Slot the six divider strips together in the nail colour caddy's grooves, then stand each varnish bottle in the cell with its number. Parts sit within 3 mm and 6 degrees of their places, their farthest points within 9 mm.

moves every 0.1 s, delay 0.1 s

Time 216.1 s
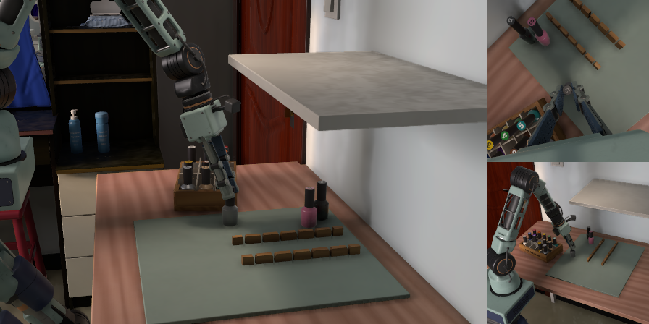C517 R492612553533594490473499404020e416480538

R500500500500500500492
hold
hold
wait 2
R500494500
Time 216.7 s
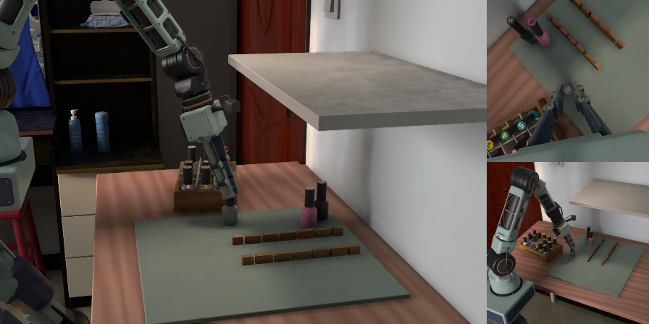C517 R492612553533594490473499404020e416480538

R500486500
R500478502
R500473507500499500500
R499469516500498501500
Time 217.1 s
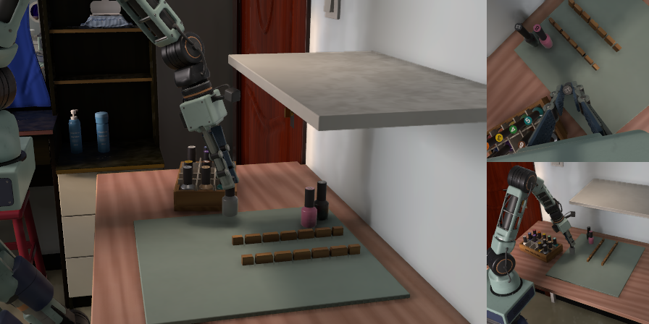C517 R492602555533594490474499403020e410477537

R497467526500497501500
R495469534500496501500
R494472540500495502500
R492478541501495502500
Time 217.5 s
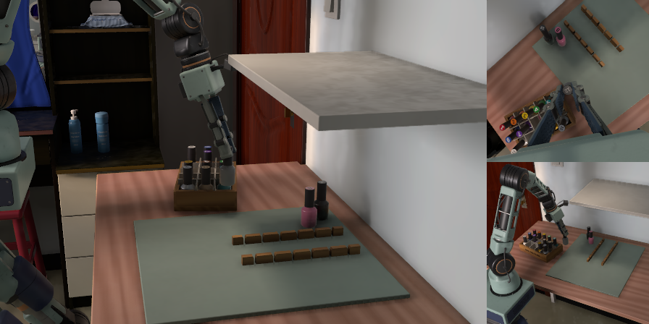C517 R490590569531595492479498402020e404474541

R489483543501495502500e498499506
R485487544500494502500
R482492542500494502500
R477499542501494502500
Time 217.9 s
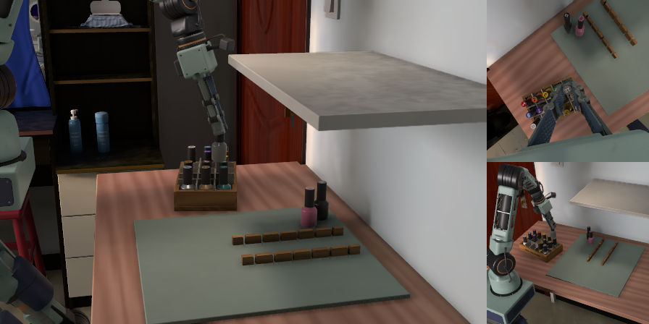C517 R483584589529596495489498401020e404474544

R474504540501494502500
R473510540501494501500
R474514538500494499500
R475517536500494496500
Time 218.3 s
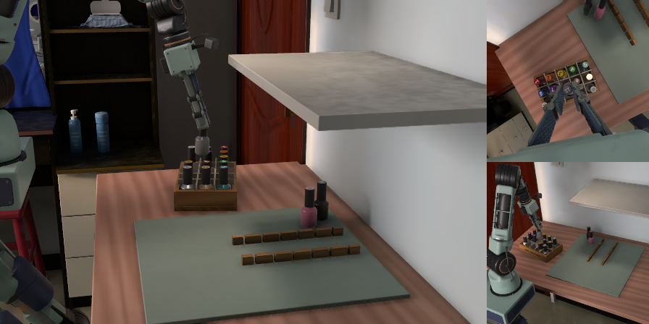C517 R473588605529596497497498400020e404474550

R480519532501495495500
R486518523501497497500e509505512
R493514512500499499500e509505506
R498507504500499499500e504502503
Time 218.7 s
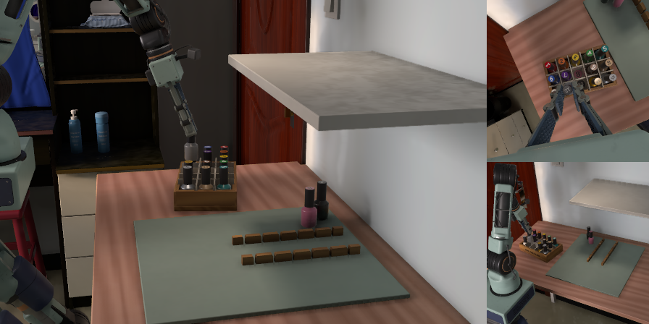C517 R466595615534594499501498400020e407476556

hold
hold
hold
hold
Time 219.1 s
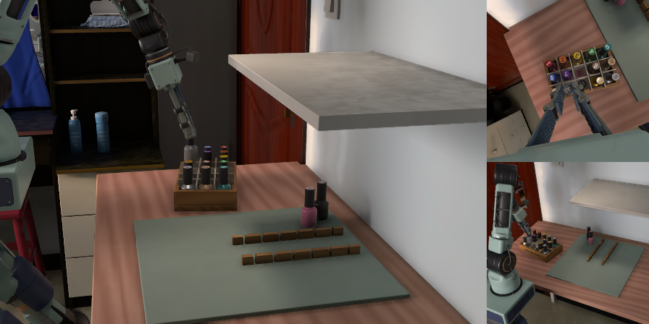C517 R466596615535594499502499400020e407476556

hold
R499504500
R499509499501500500500
R500515500
R500519500
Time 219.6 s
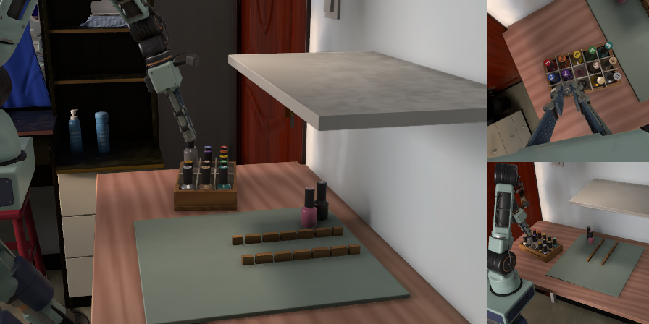C517 R466600615535594500502499400020e409477557

R500521500
R499520500
R499516500
R500512500
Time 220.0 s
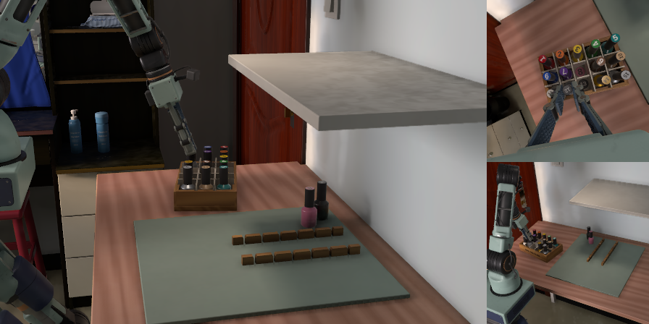C517 R466609615535594500502499400020e413480561

R500507500
R500504499500500500510
R500502500500500500507
hold
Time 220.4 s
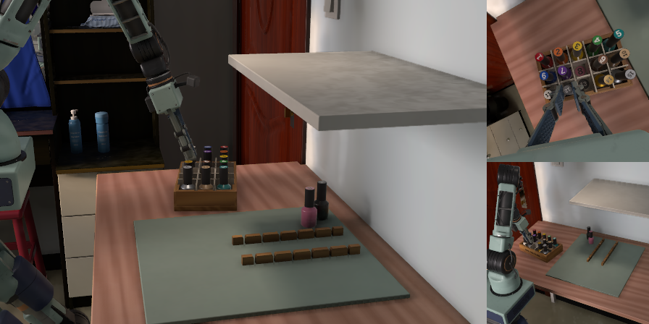C517 R466611615535594500502500400030e414481562

R500500500
hold
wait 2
R500493500
R500486500
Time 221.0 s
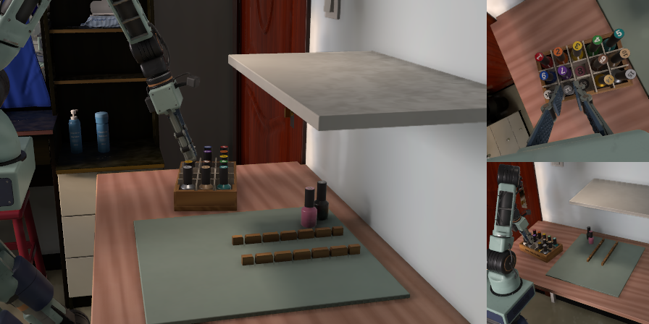C517 R466610615535594500502499400027e414480561

R501482499
R503483497500500500508
R511487490500502499500
R521491481500504498500e500499489
